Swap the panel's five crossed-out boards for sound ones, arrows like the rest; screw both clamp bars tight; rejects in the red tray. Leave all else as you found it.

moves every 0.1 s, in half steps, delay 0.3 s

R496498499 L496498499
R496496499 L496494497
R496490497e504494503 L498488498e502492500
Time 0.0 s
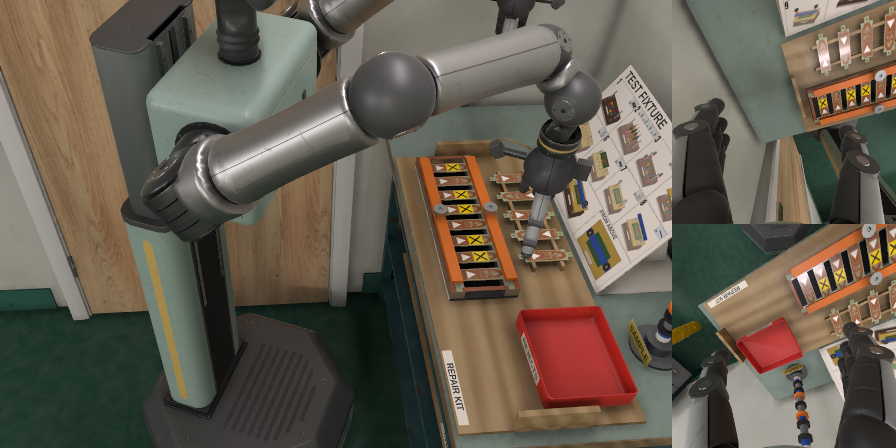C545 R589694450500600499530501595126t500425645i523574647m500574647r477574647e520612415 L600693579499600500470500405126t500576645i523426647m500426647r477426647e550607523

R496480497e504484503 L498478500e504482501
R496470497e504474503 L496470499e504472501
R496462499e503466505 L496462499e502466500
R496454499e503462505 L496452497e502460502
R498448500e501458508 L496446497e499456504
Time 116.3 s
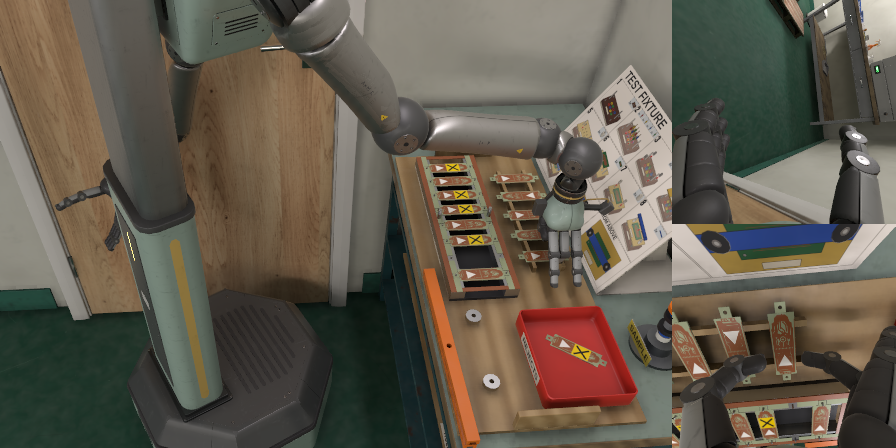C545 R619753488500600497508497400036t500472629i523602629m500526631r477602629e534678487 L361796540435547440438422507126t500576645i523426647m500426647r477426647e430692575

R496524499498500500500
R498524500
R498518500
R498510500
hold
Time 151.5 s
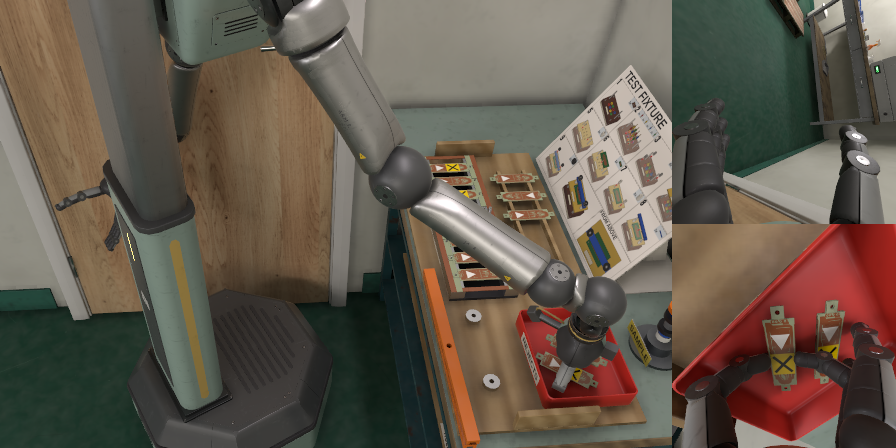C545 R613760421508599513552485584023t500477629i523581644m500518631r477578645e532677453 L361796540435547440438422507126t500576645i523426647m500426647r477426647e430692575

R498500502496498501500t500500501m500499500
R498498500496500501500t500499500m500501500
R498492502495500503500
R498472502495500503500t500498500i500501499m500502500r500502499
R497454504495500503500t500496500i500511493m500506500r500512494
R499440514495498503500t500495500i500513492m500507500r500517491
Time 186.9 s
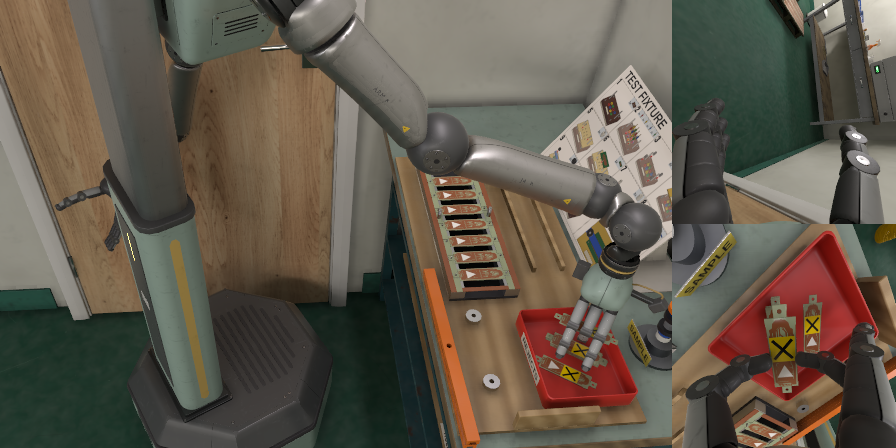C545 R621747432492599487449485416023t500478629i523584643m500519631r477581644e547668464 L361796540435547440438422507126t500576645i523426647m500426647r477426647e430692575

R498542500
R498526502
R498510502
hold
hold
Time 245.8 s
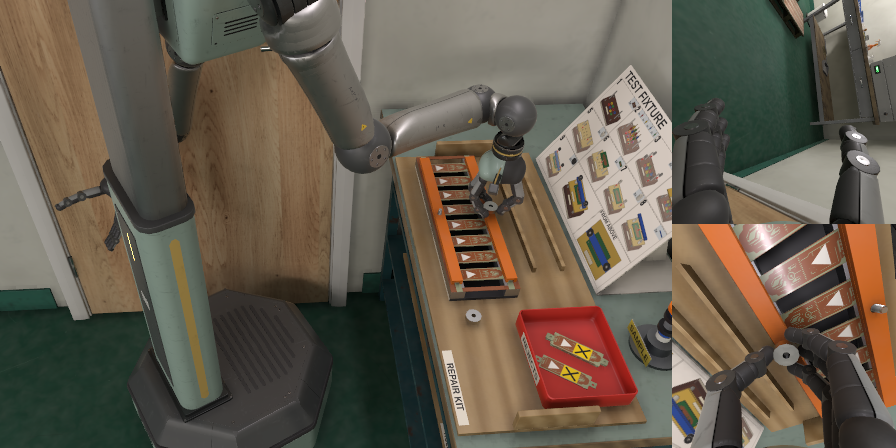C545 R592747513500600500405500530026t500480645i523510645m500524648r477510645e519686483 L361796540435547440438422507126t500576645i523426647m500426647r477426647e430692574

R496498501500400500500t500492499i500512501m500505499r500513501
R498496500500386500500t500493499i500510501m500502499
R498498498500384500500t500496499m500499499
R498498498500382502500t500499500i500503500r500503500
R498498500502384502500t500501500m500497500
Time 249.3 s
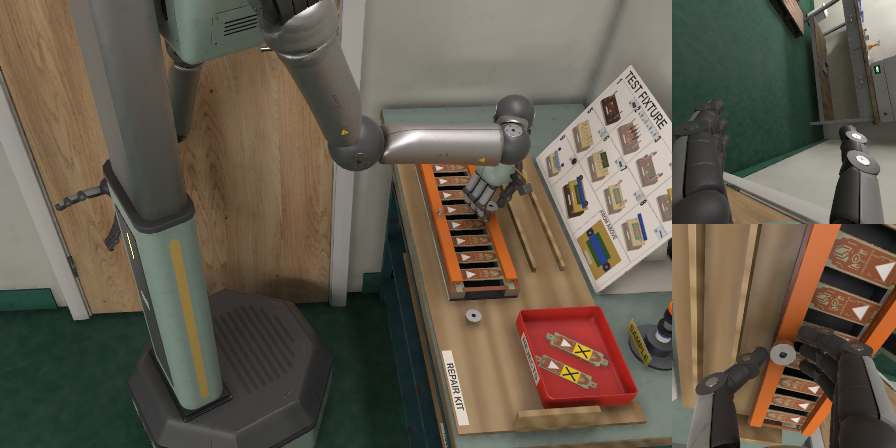C545 R592747513500600500419500441036t500472644i523525646m500526647r477525646e517686486 L361796540435547440438422507126t500576645i523426647m500426647r477426647e430692574

R500498500500502500500i500499500m500498500r500499500
R502498502500504500500t500504500i500496500m500495500r500495500
R502498502500508500500t500507500i500492500m500492500r500492500
R502498502500510500500t500510500i500491500m500495500r500495500
R502498502500516498500t500509501i500496501m500501500r500495500
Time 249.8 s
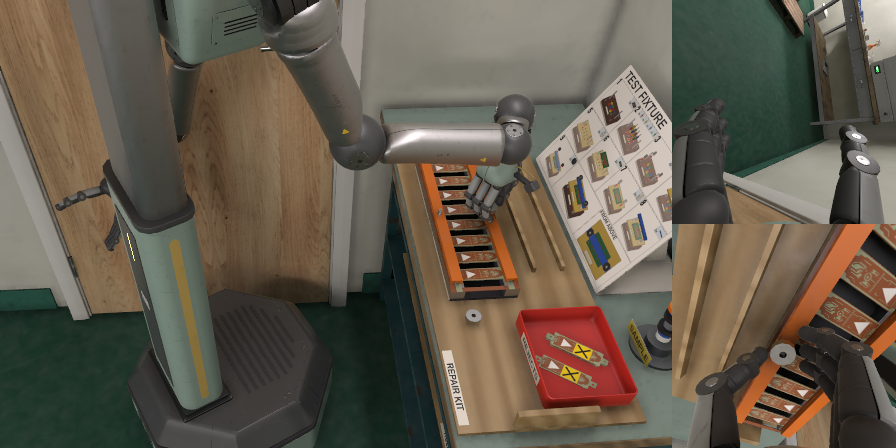C545 R592747513500600500421500439035t500472644i523525646m500525646r477525646e517686486 L361796540435547440438422507126t500576645i523426647m500426647r477426647e430692574

R500498500500530498500t500504500i500496500m500500499r500496500
R500500498500566500500t500499500i500501500m500497499r500500501
R498500498500600500500t500506497i500497499m500492498r500497499
R498498498500614498500t500514494i500493497m500488497r500494497
R498496498500614498500t500520491i500490496m500486496r500491496
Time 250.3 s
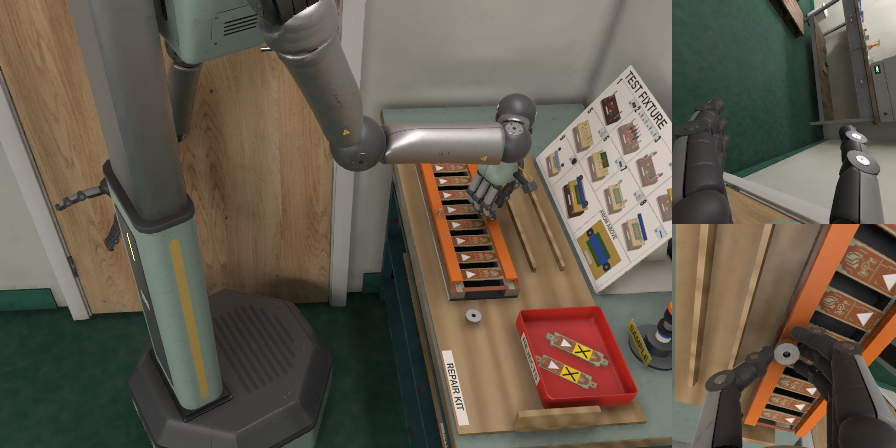C545 R593747513500600500410500457026t500481645i523516647m500524647r477517647e516687485 L361796540435547440438422507126t500576645i523426647m500426647r477426647e430692574

R497498495500618498500t500518492i500492497m500486496
R495498497498618498500i500495499m500484496r500495499
R494496499498618498500m500483495
R494496499498618498500t500517493i500498500m500482495
R494496501500614498500r500498500
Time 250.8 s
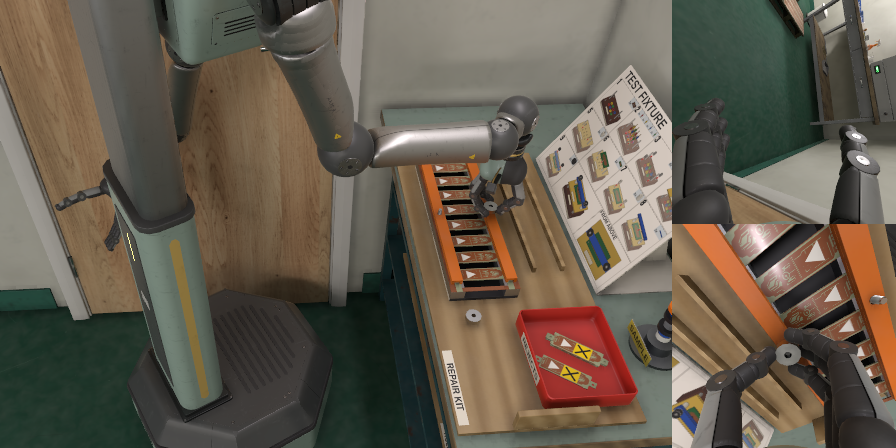C545 R593747512500600500420499559023t500484643i523508643m500524647r477509643e510689483 L361796540435547440438422507126t500576645i523426647m500426647r477426647e430692574

R494498501500616498500
R495498503498616498500
R495496503498616498500
R495496503498616498500t500515494r500501500
R497498504498618500500t500513494i500501500m500482495
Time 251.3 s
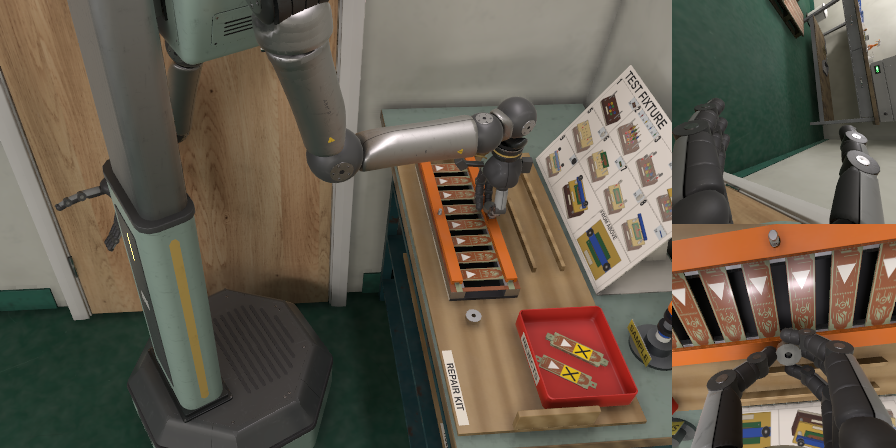C545 R592747512500600501518499598023t500484644i523505643m500524647r477506643e506690481 L361796540435547440438422507126t500576645i523426647m500426647r477426647e430692574

R499498504500618500500t500512495i500502501m500483496r500502501
R499498504500616498500
R500498502498618500500m500484496
R500498502498616500500t500511495r500501500
R502498502500616500500t500510496r500501500
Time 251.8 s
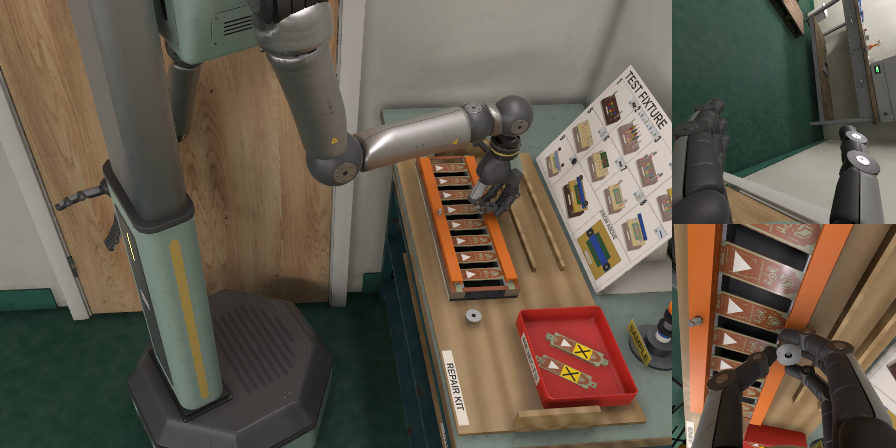C545 R591747513500600501596500527023t500484644i523506643m500524647r477507644e507690480 L361796540435547440438422507126t500576645i523426647m500426647r477426647e430692575

R502498500500616500500i500501501m500485496r500502500
R502498500500616500500
R502498500500618498500
R500498498500618500500e534488515
R500498498500618500500e530488512
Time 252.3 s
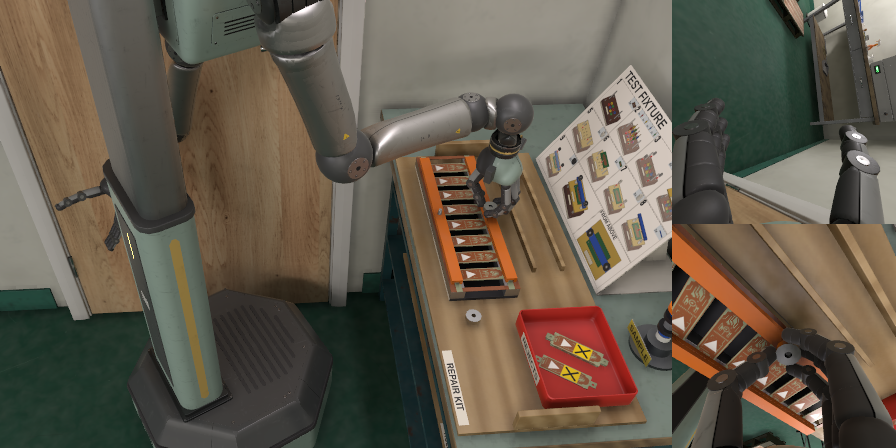C545 R591747514500600500567500426023t500483644i523507644m500524647r477509644e513688481 L361796540435547440438422507126t500576645i523426647m500426647r477426647e430692575

R502498498500618500500e515494507
R501498496500616500500e505496503
R501498496500616500500e504498503
R499498496500618500500e502498502
R499498496500616498500e502500500
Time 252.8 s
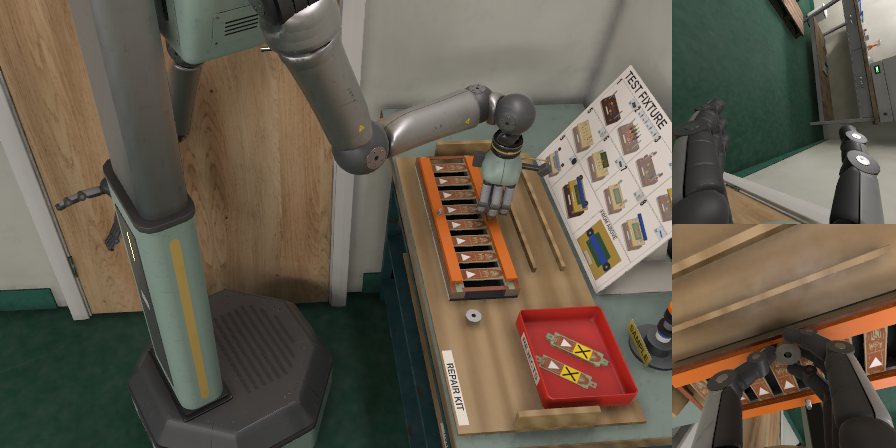C545 R593747514500600500462500407023t500483644i523508645m500524647r477510644e518686484 L361796540435547440438422507126t500576645i523426647m500426647r477426647e430692574

R499498496498616498500e502498500
R499498496500618500500e506498501
R497498495500610500500e507496506
R498498498500566500500
R498498500500522498500
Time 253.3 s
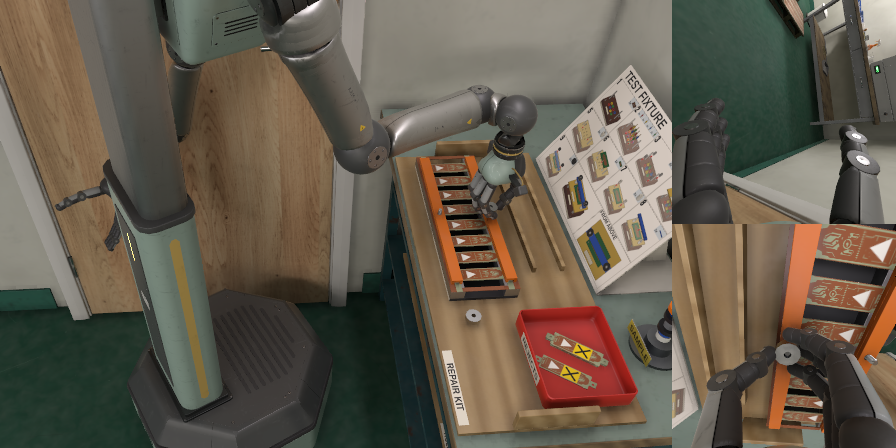C545 R593747513500600500400500493023t500483644i523508645m500523647r477510644e519686484 L361796540435547440438422507126t500576645i523426647m500426647r477426647e430692574

hold
R498498500500500500500
hold
Rt500509497m500489497r500499500
R496498501500498500500t500503499m500496499r500499500
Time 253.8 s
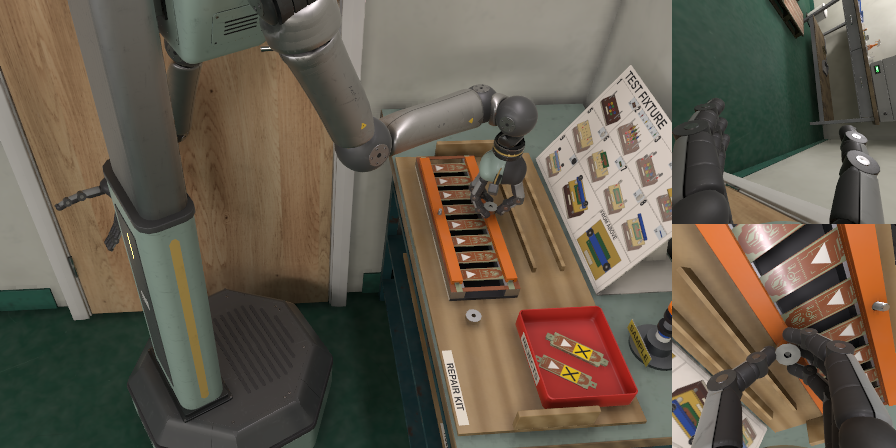C545 R593747512500600500406500534023t500483644i523508645m500524647r477510644e519686484 L361796540435547440438422507126t500576645i523426647m500426647r477426647e429692575

R493498503500496500500t500499500m500501500r500501500
R491498502500494500500i500501500
R491498502500490500500t500500499i500502500r500502500
R494498501500482500500t500501499m500502500r500502500
R496498501500470500500t500499499i500504500m500504500r500504500
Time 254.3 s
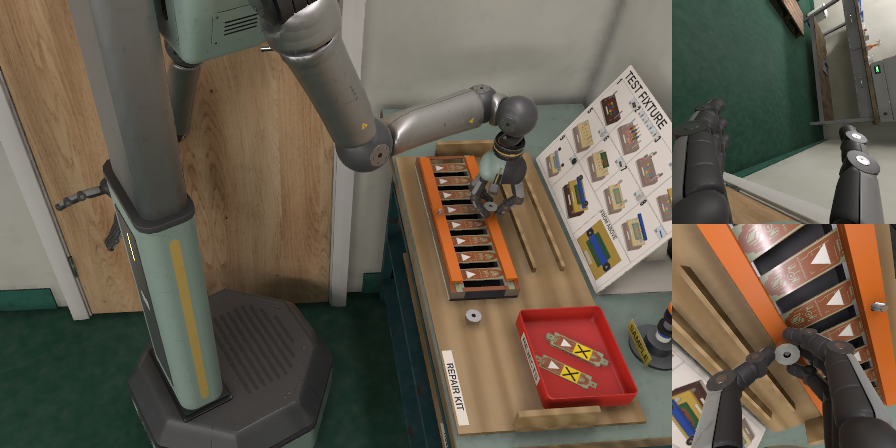C545 R592747513500600500405500532026t500480645i523508645m500524648r477509644e519686484 L361796540435547440438422507126t500576645i523426647m500426647r477426647e429692575

R495498503500436500500t500495499i500510501m500506499r500510501
R495500503500400500500t500493500i500514502r500512502
R496498501500386500500t500494500m500502500r500510502
R496498501500382500500i500508501m500499500r500507501
R496498499502384500500t500499500m500497500
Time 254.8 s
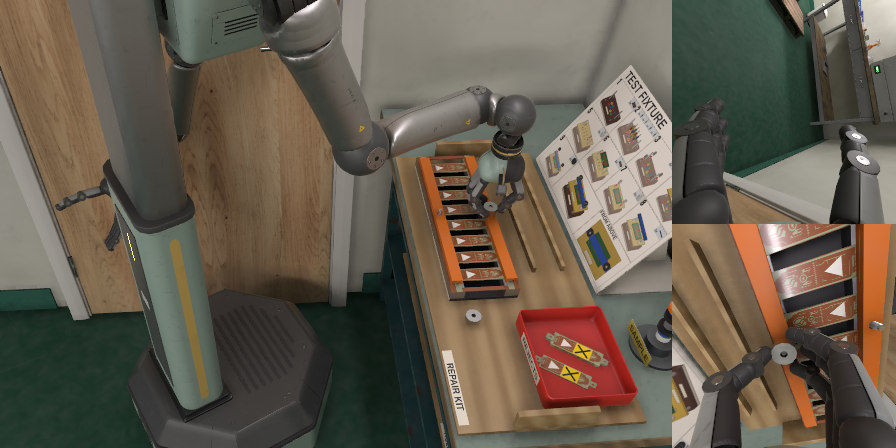C545 R592747513500600500400500493035t500476645i523515645m500528647r477516645e516687482 L361796540435547440438422507126t500576645i523426647m500426647r477426647e429692575

R494498499502386500500t500501500m500496499
R493498496502384500500
R495498495500384500500i500501500m500498500
R497498493500384500500
R499500494500384502500
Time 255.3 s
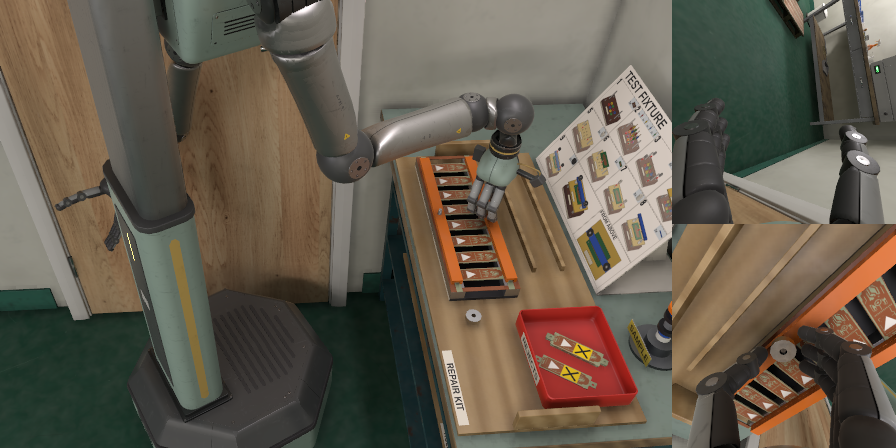C545 R591747513500600500463500407037t500472645i523525647m500527647r477525646e509689480 L361796540435547440438422507126t500576645i523426647m500426647r477426647e429692575

R501498494502384502500
R503498496502384500500
R503498496502384500500
R503498496500384500500
R504498499500384500500
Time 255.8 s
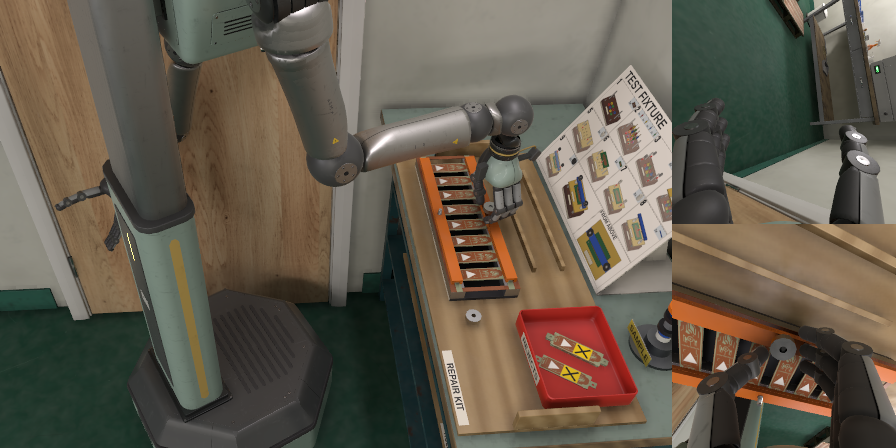C545 R591747512500600500567500426036t500473645i523525647m500526647r477525646e506690480 L361796540435547440438422507126t500576645i523426647m500426647r477426647e429692575

R504500499500382502500
R504498501500384502500
R504498503502384502500
R504498503502384502500
R503498505502384500500e528492514
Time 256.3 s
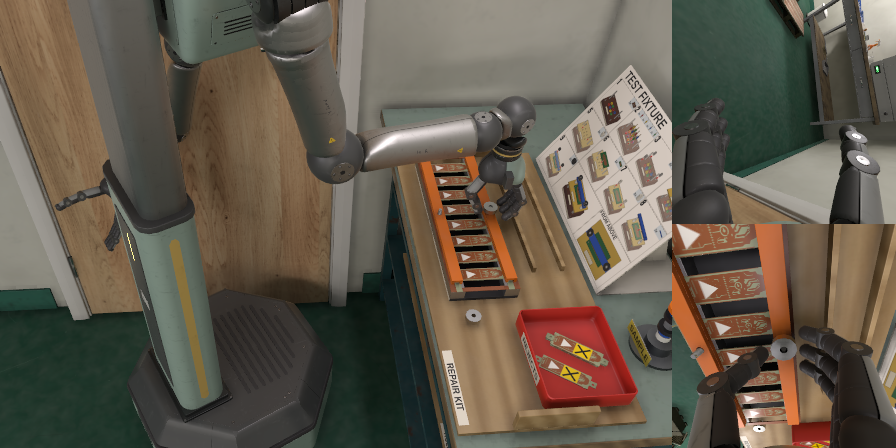C545 R592747511500600499596500527035t500473645i523525647m500526647r477525646e508689481 L361796540435547440438422507126t500576645i523426647m500426647r477426647e429692575

R501498504500386500500
R499498504500384502500
R497498504500384502500
R497498505500386502500
R495498505500384502500e515494507
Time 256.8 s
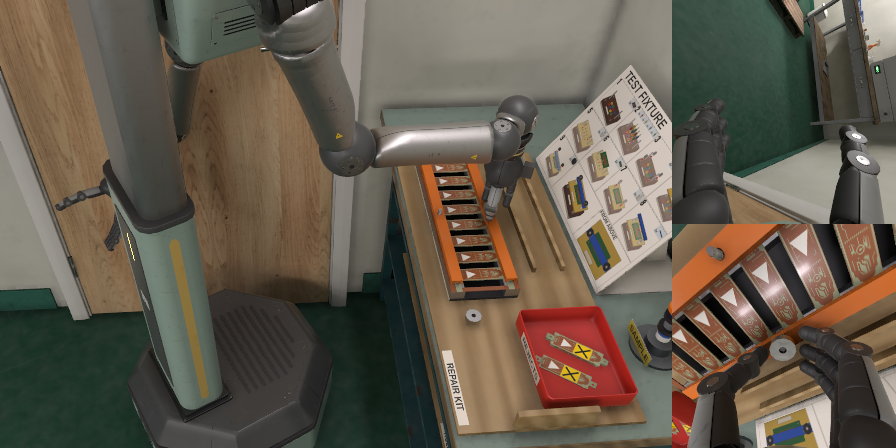C545 R593747513500600500517500598035t500473645i523525647m500526647r477525646e514687485 L361796540435547440438422507126t500576645i523426647m500426647r477426647e430692575

R495498503502384502500e501500504
R493498503502382502500e497500504
R491498502500384500500e498502502
R492498500500386500500e494502501
R492498498500384500500e493502503
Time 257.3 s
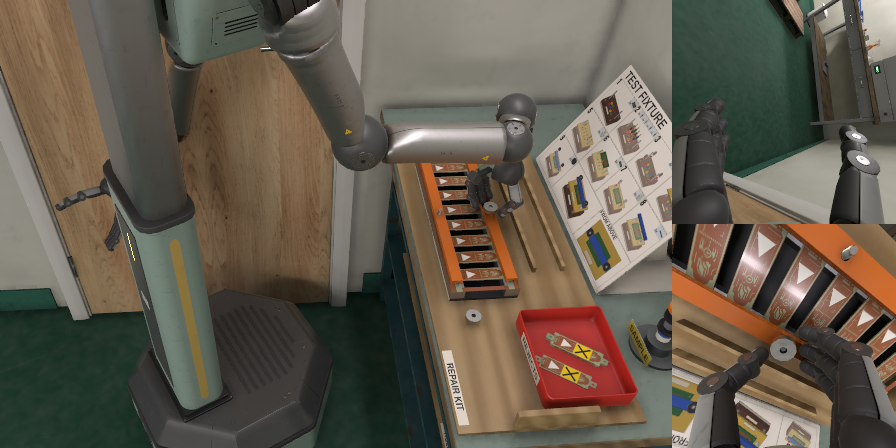C545 R593747514500600500419500559035t500473645i523525647m500526647r477525646e517686486 L361796540435547440438422507126t500576645i523426647m500426647r477426647e429692575

R492498498500382500500e496502501
R495498497500390502500e498500502
R496498497500432502500
R496498499500476500500
hold
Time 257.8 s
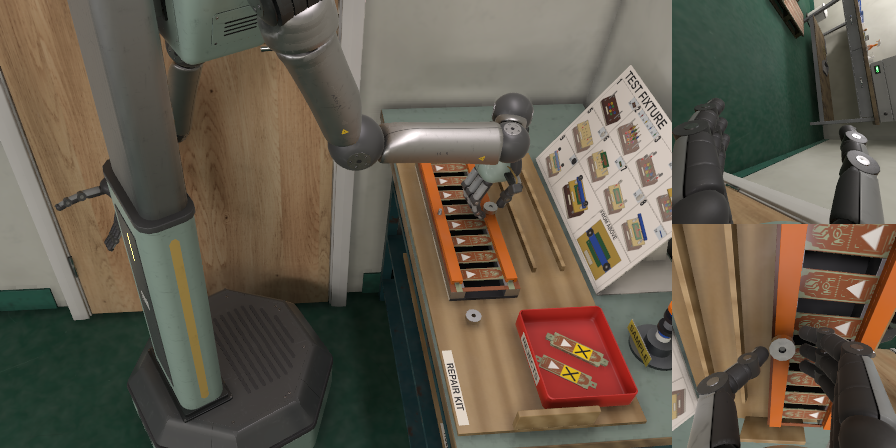C545 R591747514500600500411500455035t500473645i523525647m500526647r477525646e516687487 L361796540435547440438422507126t500576645i523426647m500426647r477426647e430692574

hold
R498498500500504500500t500501500i500498500m500498500r500499500
R500498500500506500500t500505500i500495500m500495500r500496500
R500498500500506500500t500508500i500492500m500491500r500492500
R500498500500510500500t500511500i500489500m500489500r500490500
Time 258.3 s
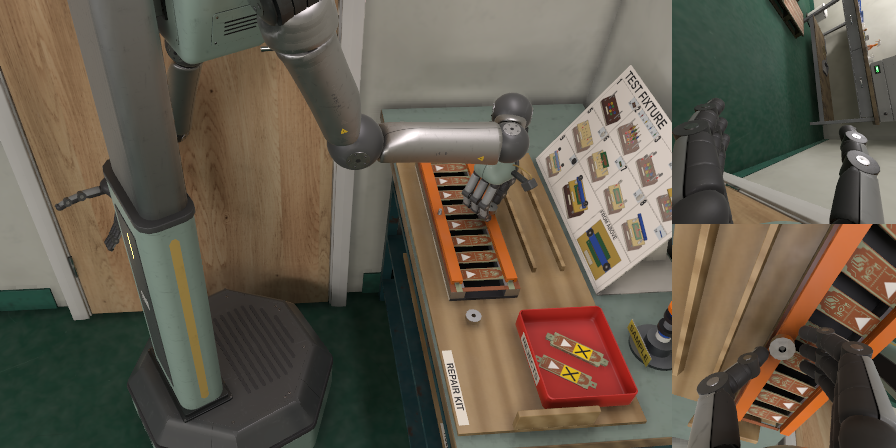C545 R591747514500600500422500438035t500473645i523525647m500526647r477525646e516687487 L361796540435547440438422507126t500576645i523426647m500426647r477426647e429692575

R498498502500518498500t500511500i500489500m500489500r500489500
R498500502500530498500t500511495i500496498m500494497r500497498
R500500500500564500500t500524488i500492495m500486493r500493496
R504500499500598500500t500533480i500488493m500480490r500489494
R503498496500614498500
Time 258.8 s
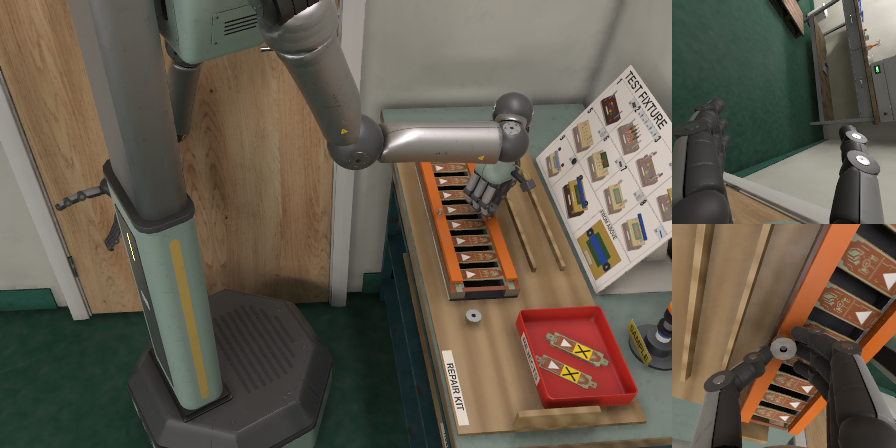C545 R591746514500600500415500448023t500479646i523514647m500520648r477514646e515687486 L361796540435547440438422507126t500576645i523426647m500426647r477426647e429692575

R501496494500616498500t500532482i500485494m500477491r500490497
R499496494498616500500t500531483m500476491r500495499
R497496493498618500500
R495496493498618498500
R495496495498618498500
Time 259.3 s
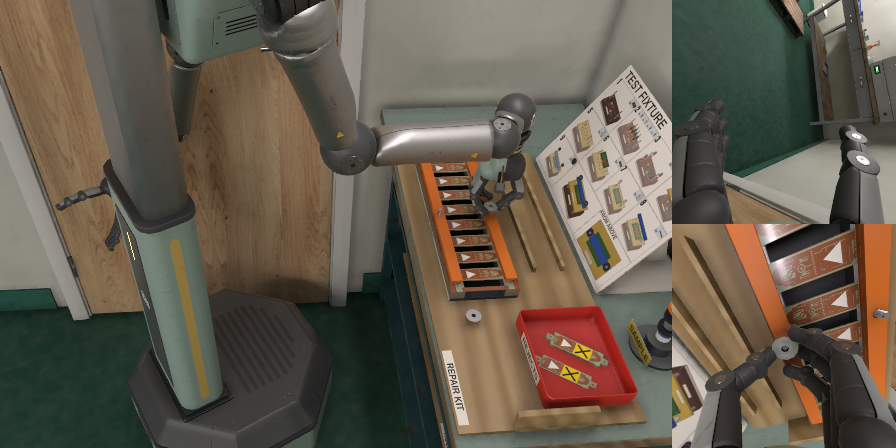C545 R593747515500600500408500538018t500483643i523513645m500519646r477502640e511688484 L361796540435547440438422507126t500576645i523426647m500426647r477426647e429692575

R493496494498616498500
R493496496498618498500
R493496496498618498500
R492496498500618498500t500530483m500474490
R492496498500618498500
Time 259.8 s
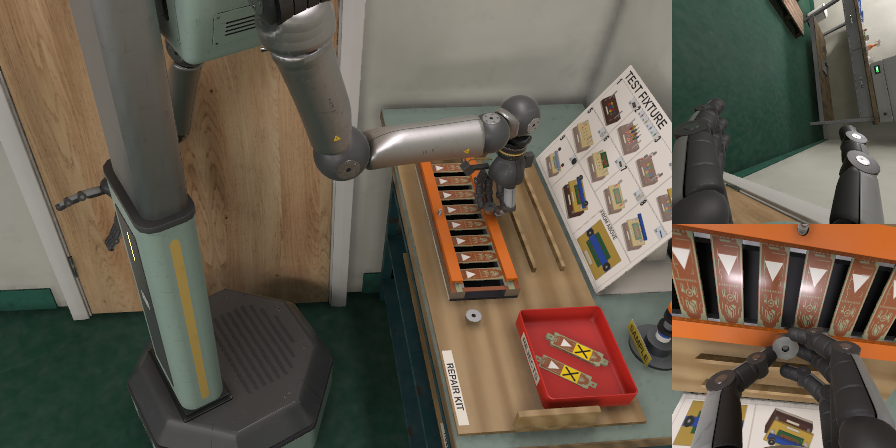C545 R594747512500600500493500600018t500484643i523513645m500520647r477501640e509689482 L361796540435547440438422507126t500576645i523426647m500426647r477426647e429692574

R492496500498618500500
R491496502498614500500
R493496503498616500500
R493496503498618500500
R495496505498616498500
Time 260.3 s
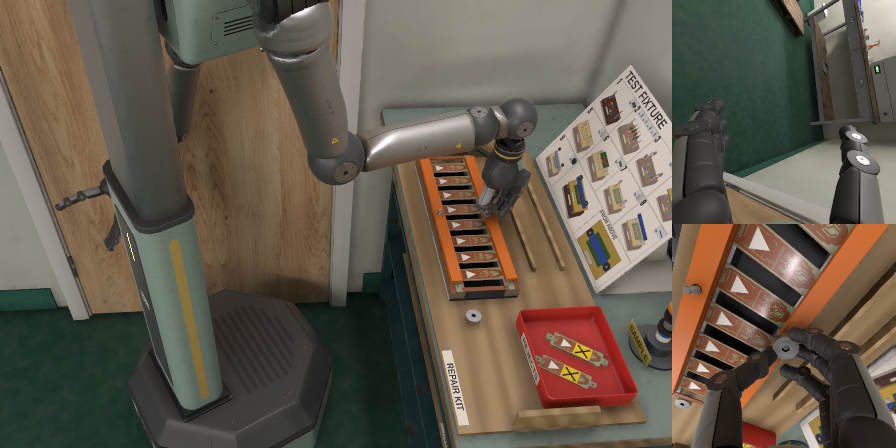C545 R592747511500600500586500551018t500484643i523513645m500520647r477501640e508690480 L361796540435547440438422507126t500576645i523426647m500426647r477426647e429692575

R497496505500616498500
R497496505500612500500
R499496504500594500500
R502496502500570500500i500485494m500474488
R502496502500562500500
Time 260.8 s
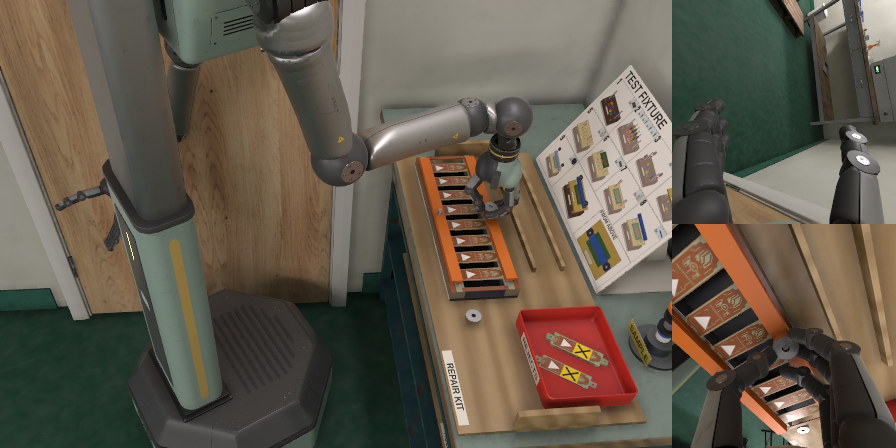C545 R590747512500600500584500446018t500484643i523513645m500520647r477501640e510689479 L361796540435547440438422507126t500576645i523426647m500426647r477426647e429692575

R502496500500562500500
R502496500500560500500
R502496500500560500500e525492507
R502496500500560500500
R502496498500562500500e511496504
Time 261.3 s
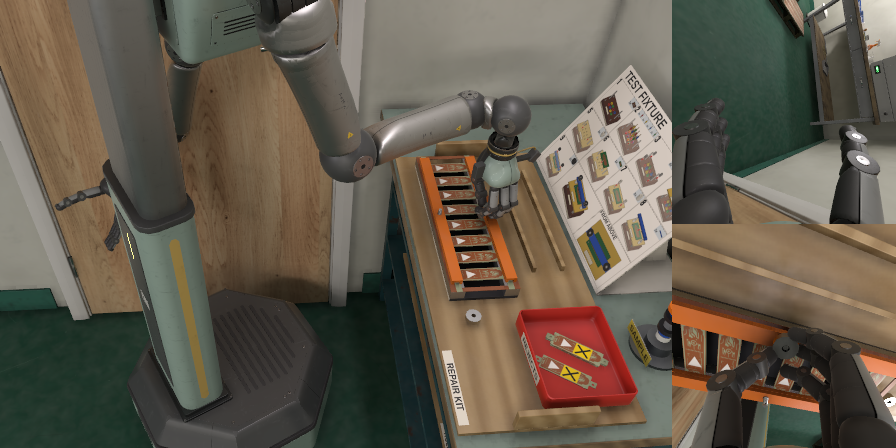C545 R590747513500600500533500406018t500484643i523513645m500520647r477501640e514688481 L361796540435547440438422507126t500576645i523426647m500426647r477426647e429692575

R502494498500562498500
R502496498500560498500e504498503
R502496498500560500500
R501496496500560500500e502498500
R501496496500546498500t500529483i500486495m500473488
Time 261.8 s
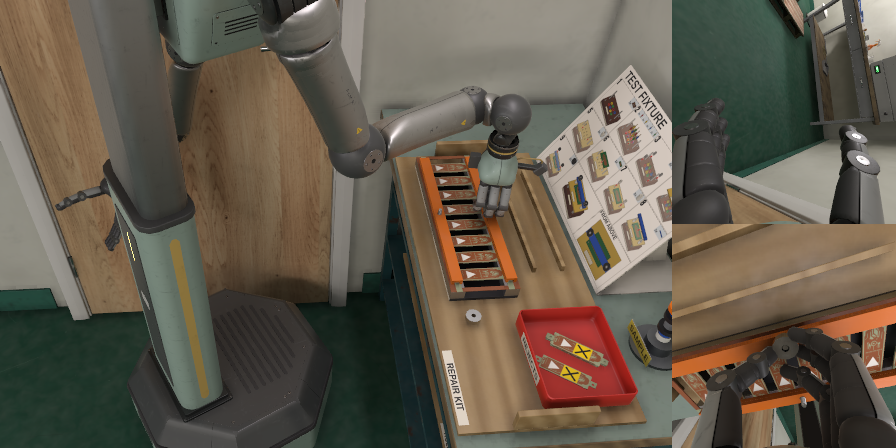C545 R590747514500600500478500402018t500484643i523513645m500520647r477501640e516687482 L361796540435547440438422507126t500576645i523426647m500426647r477426647e430692574

R499496496500530498500
R496498497500488500500
hold
hold
hold
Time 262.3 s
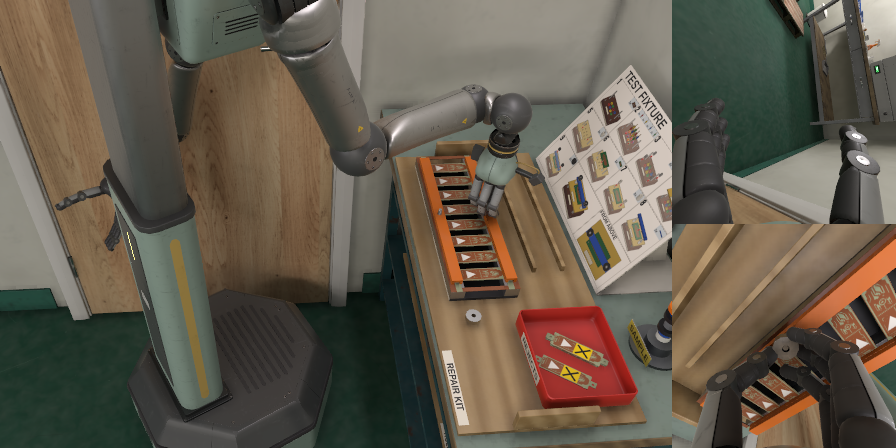C545 R591747515500600500445500416018t500484643i523512645m500520647r477501640e517687482 L361796540435547440438422507126t500576645i523426647m500426647r477426647e429692575

hold
R498498498502516500500
R498498498502530500500
R498498500500536500500e505498503
R498498500500538500500
R496498499500528500500
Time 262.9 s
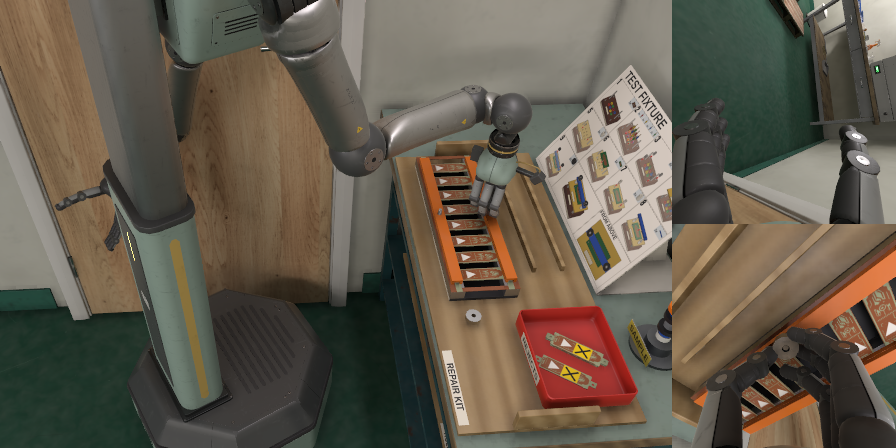C545 R591747515500600500445500416018t500484643i523512645m500520647r477501640e517687483 L361796540435547440438422507126t500576645i523426647m500426647r477426647e429692575

R496498499500518500500i500488495e498500500
R496498499502514500500
R494498499502514500500
R498498500500500500500
hold
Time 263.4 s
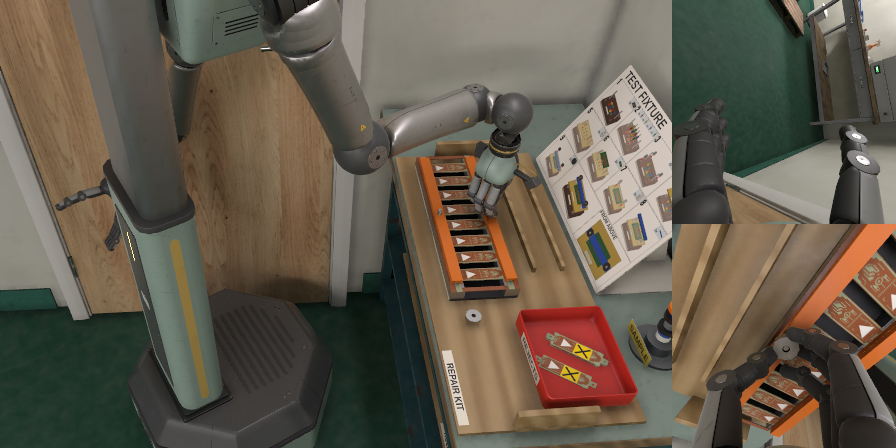C545 R591747515500600500428500431019t500484643i523512645m500520647r477501640e517686483 L361796540435547440438422507126t500576645i523426647m500426647r477426647e430692574

Rt500528484m500471487
hold
hold
Rt500527485i500489495m500475489
Rt500514494i500495498m500486495
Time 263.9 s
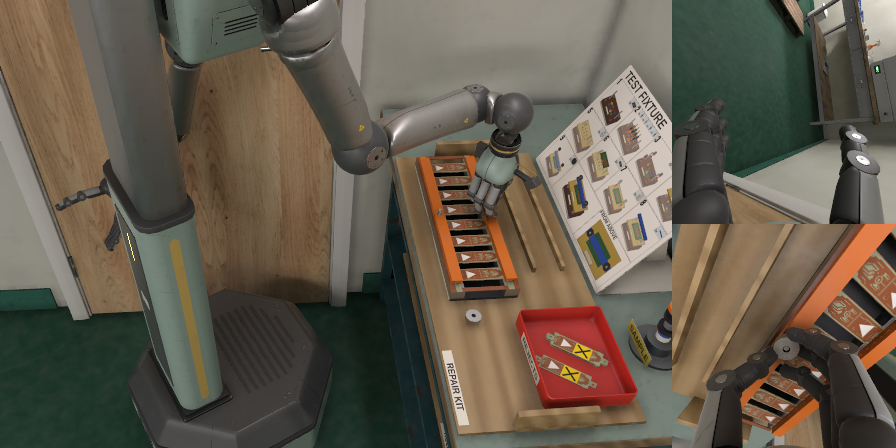C545 R591747515500600500428499430019t500484643i523512645m500521647r477501640e518686483 L361796540435547440438422507126t500576645i523426647m500426647r477426647e429692575

R496498499502504498500t500499500i500499500m500499500
R496498499502506498500i500501500m500500501r500501500
Rm500501500
R496498501500504500500t500501499i500502500r500502500
R496498501500504500500t500500499i500503500m500501499r500503500
R496496501t500496500i500508501m500505500r500508502
R496492501t500490500i500517501m500509499r500519504
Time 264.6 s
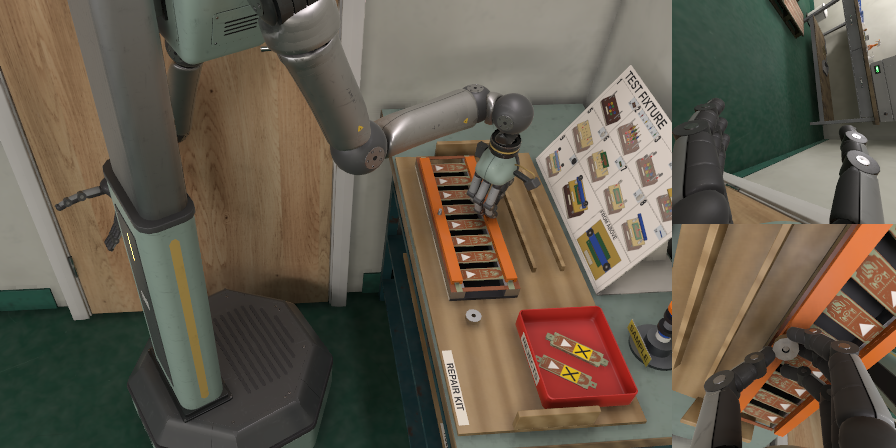C545 R591747514500600500426500432024t500481644i523512645m500523647r477502640e517687483 L361796540435547440438422507126t500576645i523426647m500426647r477426647e430692575

R496486501500502500500t500487501i500519501m500507500r500520505
R498480498500498500500t500491501i500512501m500503500r500517505e502500480
R497474487497472504500t500497501i500503500m500499500r500510503e506500460
R492470470493442507500i500498501m500497500e507500444
R483478435495418505500i500497500r500503500e481508433
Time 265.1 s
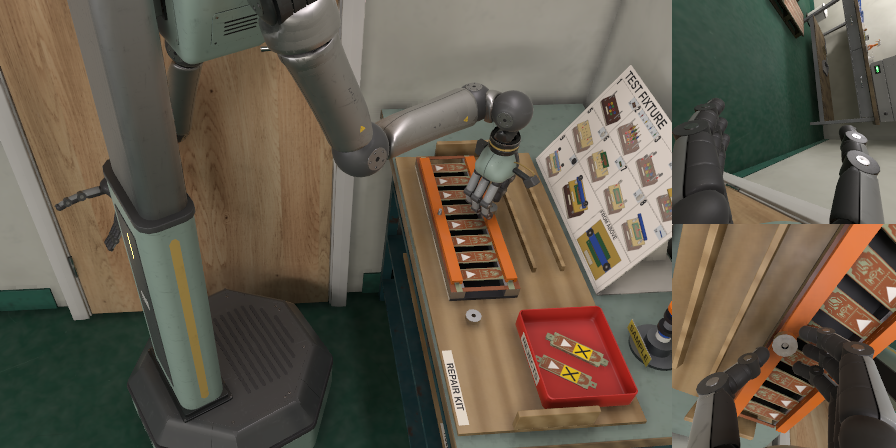C545 R591745515500600500426500433042t500471644i523530646m500530647r477522645e518687480 L361796540435547440438422507126t500576645i523426647m500426647r477426647e429692575

R473492404498400502500e444516433
R466500387500392502500r500501500
R465502382500388500500
R467504385500388500500
R467506383500388500500
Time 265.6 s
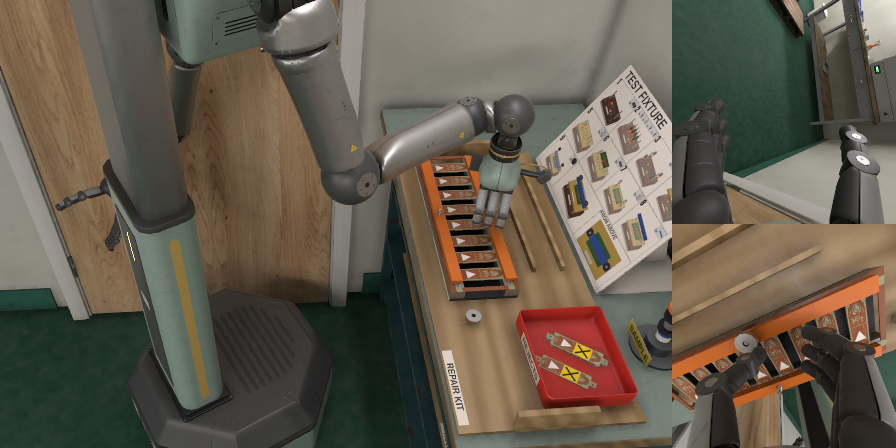C545 R586741495500600495497495400039t500471645i523528647m500528647r477527646e508689463 L361796540435547440438422507126t500576645i523426647m500426647r477426647e430692575

R469506383500390500500
R469506383498390500500
R471514392498394500500
R474522409498402500500
R483532443498426500500
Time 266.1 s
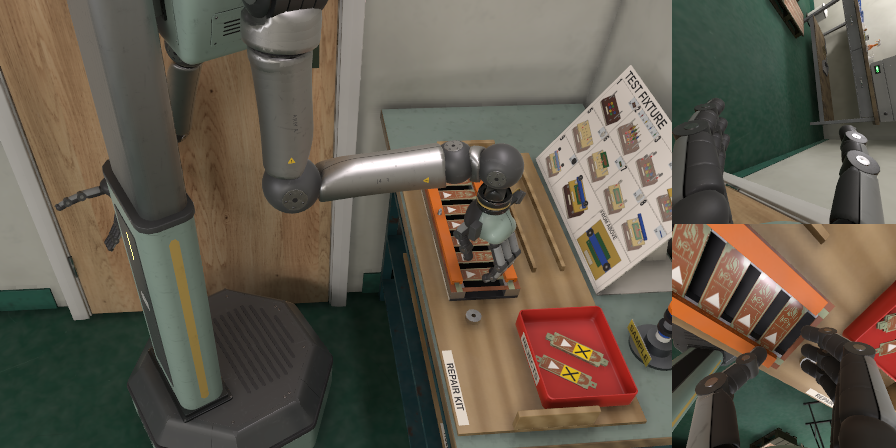C545 R578743462505600498586495449039t500471645i523528647m500528647r477527646e486692467 L361796540435547440438422507126t500576645i523426647m500426647r477426647e430692575

R493536476498452500500
R497524493498476500500
hold
R500498500500500500500
R500498500
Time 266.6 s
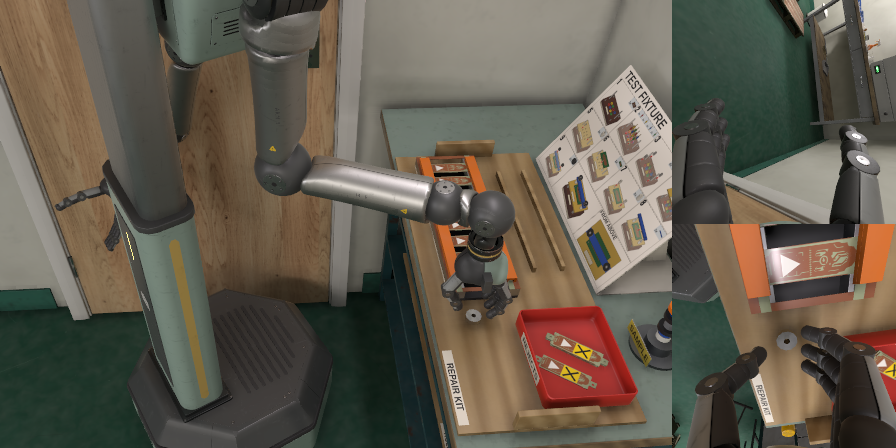C545 R574751449506600501600494506039t500471645i523528647m500528647r477527646e485692476 L361796540435547440438422507126t500576645i523426647m500426647r477426647e430692575

hold
hold
R504514501
R508528500498500502500
R506530499
R500526498
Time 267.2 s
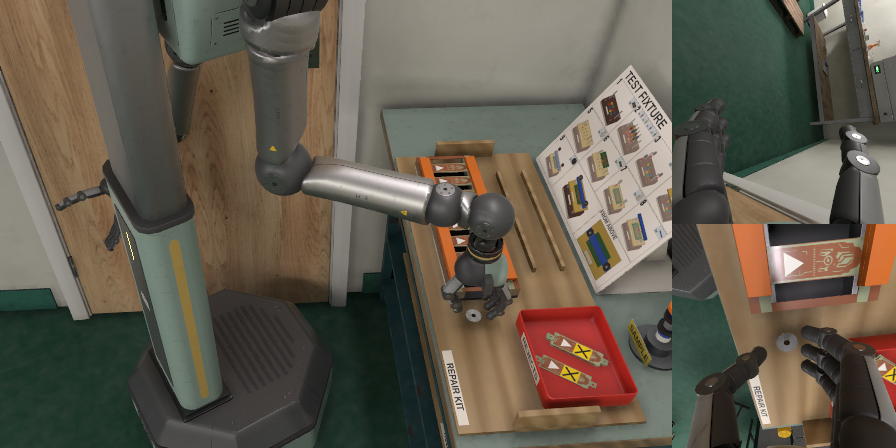C545 R574751449506600501600494506039t500471645i523528647m500528647r477527646e485692476 L361796540435547440438422507126t500576645i523426647m500426647r477426647e430692575

R498514500
hold
hold
Rt500501500i500498500m500498500r500499500
Rt500505500i500495500m500495500r500495500
